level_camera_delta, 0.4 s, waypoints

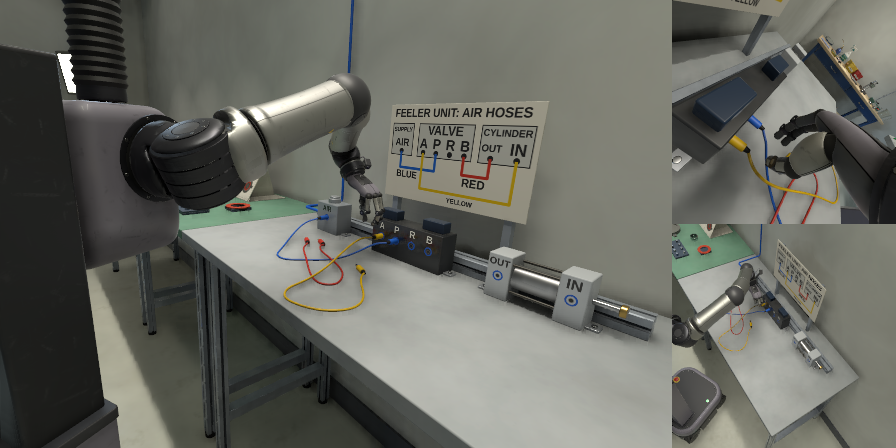R 96 215 877, 6 100 5, 59 0 -81, 24, tips 11 23 105, 21 59 105, 5 61 105, -8 34 52. Base. Camera 319, 1 26 97, 100 -5 0

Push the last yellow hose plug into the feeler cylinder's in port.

R482496414499427500499t501498500i500498500m500497500r500500503 B500500500
